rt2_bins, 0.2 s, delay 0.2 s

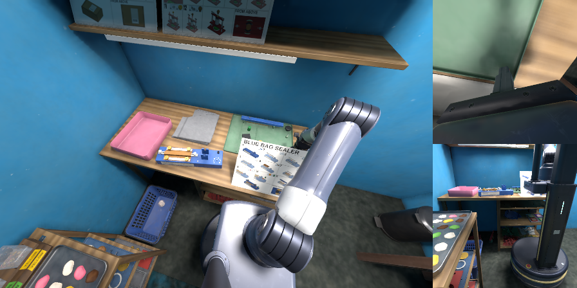R 534 -171 810, 0 -1 -100, 49 -87 1, 0. Base. Head 14 56. Camera 10 170 1605, 54 14 -83, 24 -97 0

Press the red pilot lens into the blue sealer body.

0 129 129 128 128 128 128 255 128 128 128 128 128
